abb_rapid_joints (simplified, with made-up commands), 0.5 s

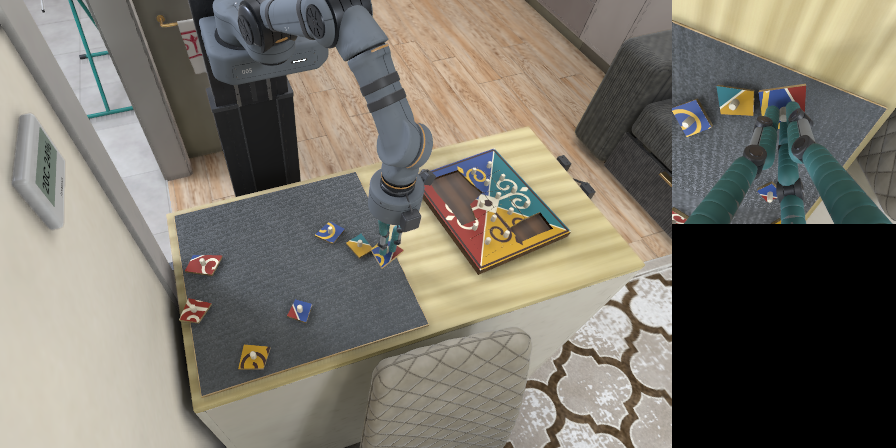R joints -12 -4 55 80 -15 52 30, 646 154 86, 2 -2 -100, 44 90 -1, 10. Torso joints 887. Base. Camera 1136 -127 921, -56 19 -81, 32 95 0
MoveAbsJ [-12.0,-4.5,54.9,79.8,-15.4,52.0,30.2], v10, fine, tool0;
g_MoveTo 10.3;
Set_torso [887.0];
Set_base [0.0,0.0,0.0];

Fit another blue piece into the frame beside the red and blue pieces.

MoveAbsJ [-25.9,-1.8,55.6,78.5,-8.3,54.9,79.8], v400, fine, tool0;
g_MoveTo 0.0;
